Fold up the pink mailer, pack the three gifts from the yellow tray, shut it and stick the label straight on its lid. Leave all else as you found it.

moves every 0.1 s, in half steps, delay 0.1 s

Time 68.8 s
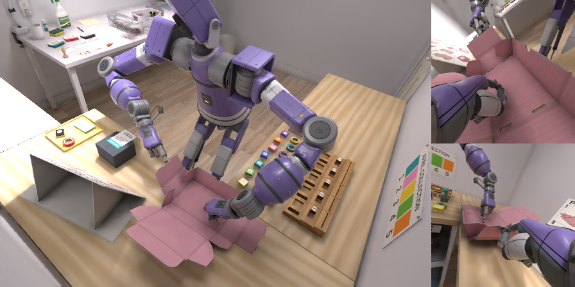C543 R461690426531593479530470409000t533578594i531610622m505540564r490538559e392645517 L519705369505600497586494449000t533422594i529390621m506460564r490462558e586614388

R547490457500486511500i499502499 Li498511503
R544494460504488513500
R539496465506490514500i499501499
R532498470506490514500
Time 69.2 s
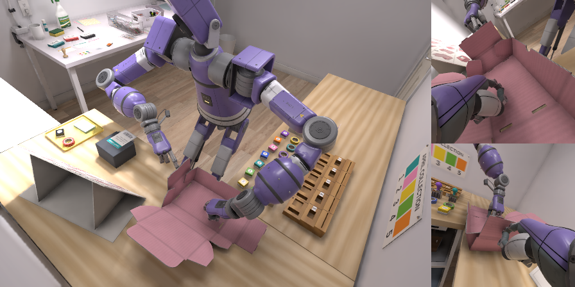C543 R471688417525595484541474413000t533578594i529611621m505540564r490538559e394651500 L519705369505600497586494449000t533422594i529390621m506460564r490462558e586614388

R512498479504488513500i500500499
R484498490503486511500
R466496498504486510500i500499500 Li498512504
R460496501504486510500i500499501
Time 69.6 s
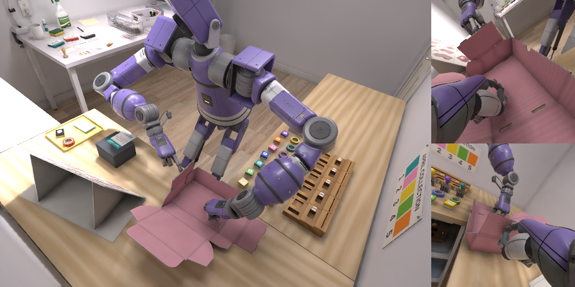C543 R471687414517598488552481416000t533578594i529610621m505540564r490538559e395650490 L519705369505600497586494449000t533422594i529390621m506460564r490462558e586614388

R460494504506484511500i500499501
R462490508506484511500e476454502
R459488511506484511500i500502500e477454506
R461486512504484510500e480460509
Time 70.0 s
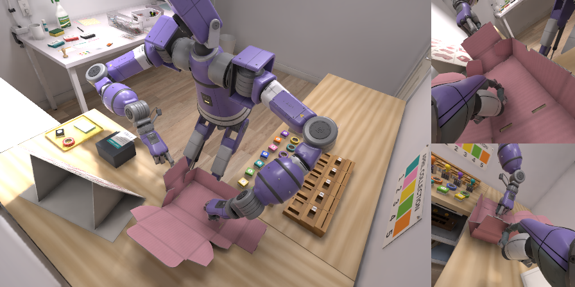C543 R462685416510599493562489423000t533578594i528608622m505540564r490538559e390641490 L519705369505600497586494449000t533422594i529390621m506460564r490462558e586614388

R470464510504486510500
R487432504506490508500 Li498512504
R522430483507492507500
R561454456507494507500
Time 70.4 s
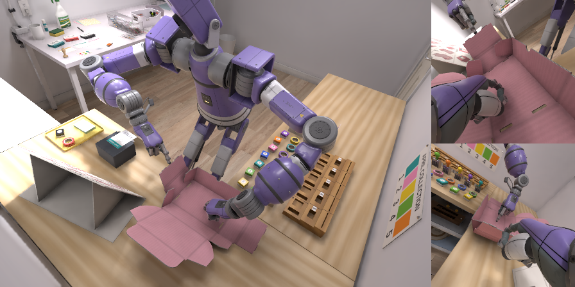C543 R458674418503600497570496429000t533578594i528610622m505540564r490538559e386632490 L519705369505600497586494449000t533422594i529390621m506460564r490462558e586614388

R582484438506494506500
R591506432506494506500e560504380
R585526438504494507500e566506397
R584540439504494507500
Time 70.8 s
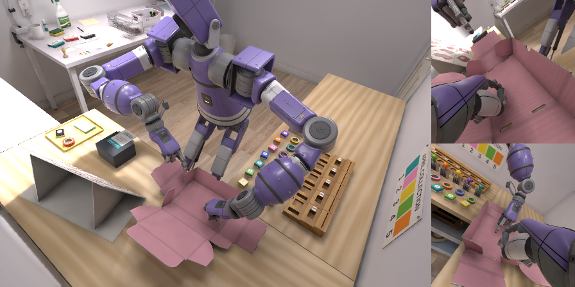C543 R475672406498600502573503432000t533578594i528610622m505540564r490538559e395631466 L519705369505600497586494449000t533422594i529390621m506460564r490462558e586614388

R567562451503494506500
R549584464503494506500
R528598474503494506500 Li498513504
R512606484504492507500
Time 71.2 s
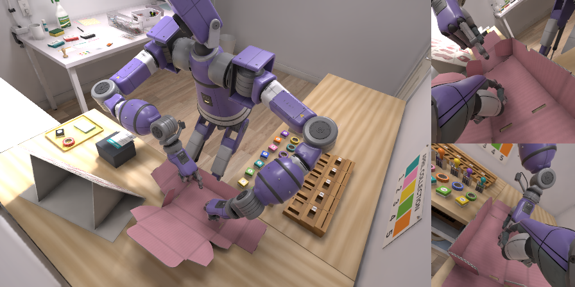C543 R488687396493600506576509436000t533578594i528610622m505540564r490538559e410636451 L519705369505600497586494449000t533422594i529390621m506460564r490462558e586614388

R504592493
R500564497e513524504
R497544500500500500500
R496530501
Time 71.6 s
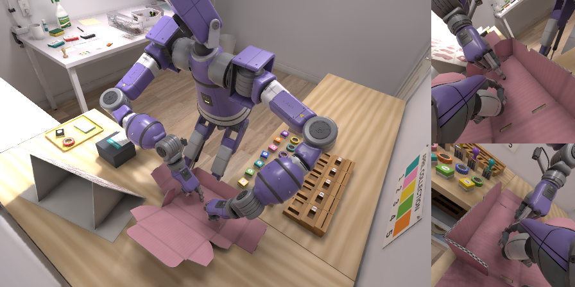C543 R489704395490599507578512439000t533578594i528610622m505540564r490538559e416644450 L519705369505600497586494449000t533422594i529390621m506460564r490462558e586614388

R496526501i501501499
Li498512503
Ri500499500
hold
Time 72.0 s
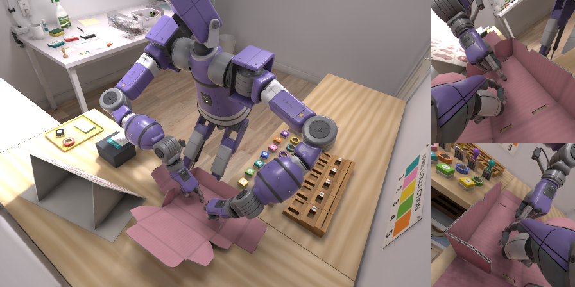C543 R489705395493600505578508438000t533578594i529611621m505540564r490538559e415645452 L519705369505600497586494449000t533422594i529391622m506460564r490462558e586614388

hold
L507516498i499511503
L503500500
Ri500499501 L507476493
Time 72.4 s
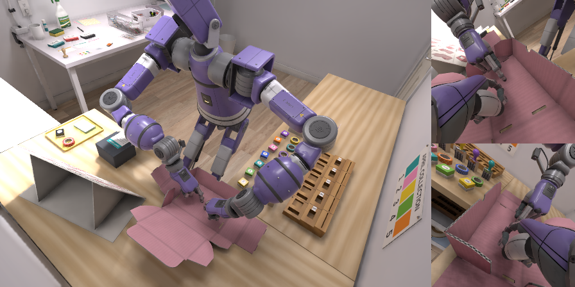C543 R489705395494600505578507438000t533578594i529610621m505540564r490538559e415646452 L519704369506600496586493449000t533422594i528391622m506460564r490462558e586614388

L514450480i500509503
L528448468i501495499
L547464459i501490497
L561480448500490500500i501491497
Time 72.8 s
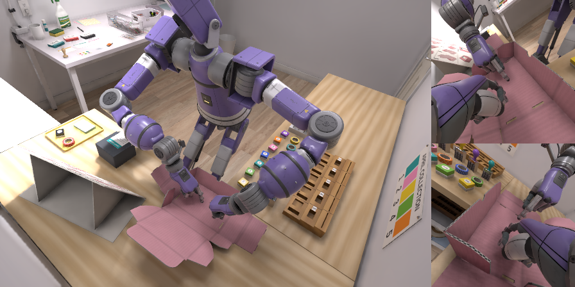C543 R489705395494600505579507439000t533578594i529610621m505540564r490538559e415646452 L526695364510599494586488450000t533422594i528395623m506460564r490462558e591611392

Ri499499500 L568486435501476504500i500495498
L569490431503468506500
L567494431503466506500i500499500
R497520503i499499501 L561498425502464507500
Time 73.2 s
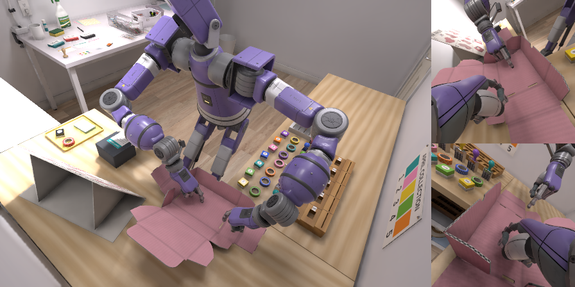C543 R489705395494600505579507439000t533578594i529610621m505540564r490538559e415646452 L538692351507600497594492466000t533422594i528391621m506460564r490462558e594611395

L552508423502464507500
L528526419501474504500e458508463
Ri498498501 L497546419501490501500e427522446
L465550444
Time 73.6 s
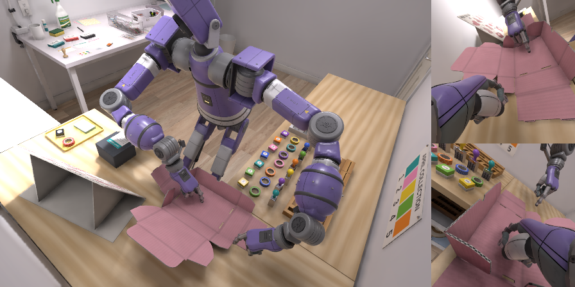C543 R489705395494600505579507439000t533578594i529610621m505540564r490538559e415646452 L547695335503600500599497487000t533422594i529390621m506460564r490462558e590613392

L439550491
L457528519500500508500
L499504527502500521500
L523486525502508521500
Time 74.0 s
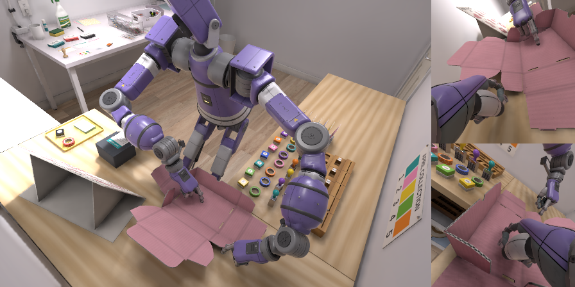C543 R489705395494600505579507439000t533578594i529610621m505540564r490538559e415646453 L539702334496600501599504487000t533422594i528390621m506460564r490462558e582618386

L522474521502520510500
L508472524500526503500
L495474531500524500500i502501500
L487482540503514500500
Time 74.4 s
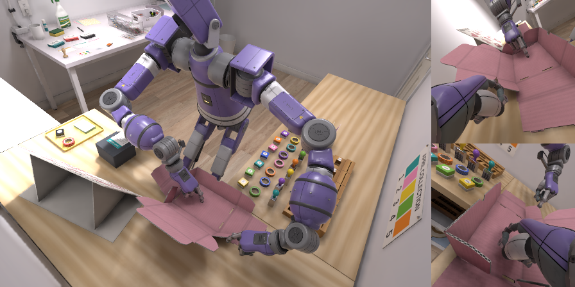C543 R489705395494600505579507439000t533578594i529610621m505540564r490538559e415646453 L540696340491600502596509472000t533422594i528391622m506460564r490462558e587616389

L478490549503502500500
L473496549500490500500
L468502547500482500500i501499500
L467508540500478500500
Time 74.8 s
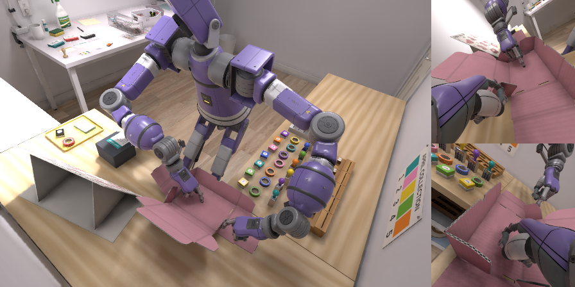C543 R489705395494600505579507439000t533578594i529610621m505540564r490538559e415646453 L536694349492600502596508475000t533422594i529391622m506460564r490462558e592614394

L464514535501474501500i501498499
L464520529501472501500i501498499
L467524526500472500500
L472526518500476500500
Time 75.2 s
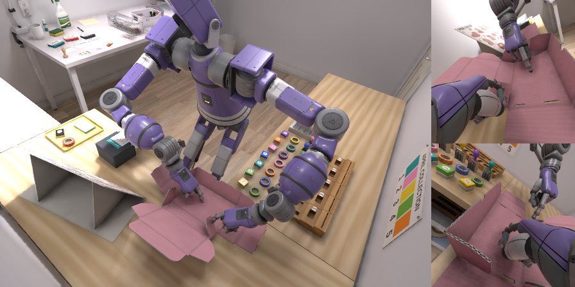C543 R489705395494600505579507439000t533578594i529610621m505540564r490538559e415646453 L528698357492600501599509495000t533422594i529391621m506460564r490462558e597613398

L476526510501482501500
Ri499497501 L482524505501488501500
L489518500500494500500i500499500
L504498496499504501500i499499500
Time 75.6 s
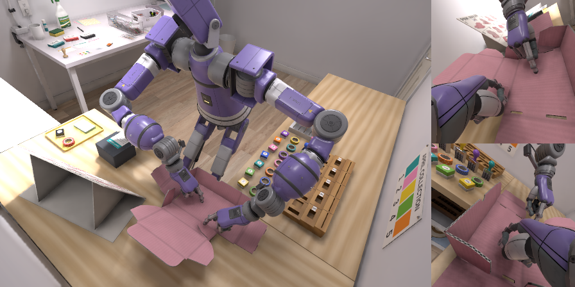C543 R489705395494600505579507439000t533578594i529610621m505540564r490538559e415646453 L523702359491600500599509507000t533422594i530390621m506460564r490462558e596614398

L525474494500514500500
L542466482500522500500
L549470469500530500500
L549484458500532500500i500501500
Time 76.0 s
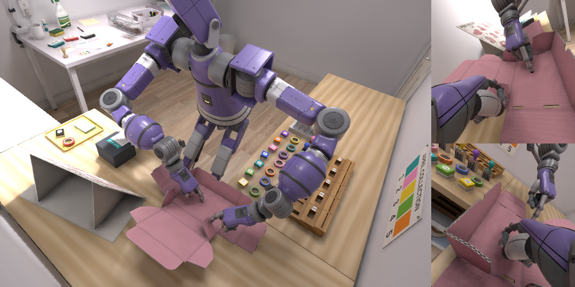C543 R489705395494600505579507439000t533578594i529610621m505540564r490538559e415646453 L531696356491600501599509492000t533422594i529389621m506460564r490462558e598613399

L550500451501532499500
L559504468501526499500i500501500
L575496497499516499500
L585488521499510499500
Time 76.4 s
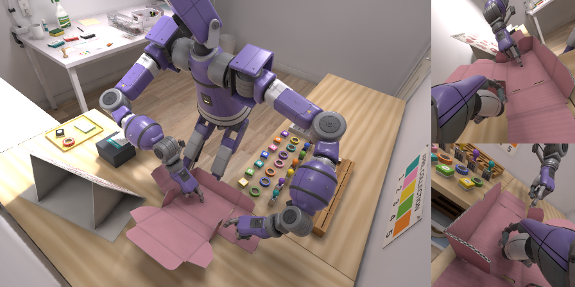C543 R489705395494600505579507439000t533578594i529610621m505540564r490538559e415646453 L544695350491600502596509473000t533422594i529390621m506460564r490462558e596614397

L583486535500508497500
Ri498497501 L570486548500508497500
L559484560500508497500
Re511502491 L552486570500508497500e542484566
